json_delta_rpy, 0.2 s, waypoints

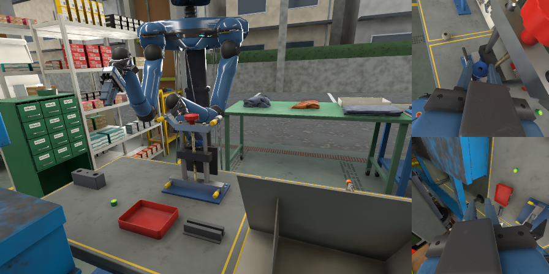R 622 -264 1122, 73 -6 -68, -68 6 -73, 22. L 569 56 938, 60 51 -62, 67 -74 4, 35. Base. Camera 1414 147 1231, -95 -6 -31, -5 100 -4

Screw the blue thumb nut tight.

{"right": {"position": {"x": -0.2, "y": 0.4, "z": 0.2}}, "left": {"position": {"x": -0.2, "y": 1.8, "z": -0.4}, "rotation": {"roll": 0.4, "pitch": 0.1, "yaw": -12.7}, "grip": 0.00}, "base": {"forward": -0.1, "left": 0.0, "turn_left": 0.0}}
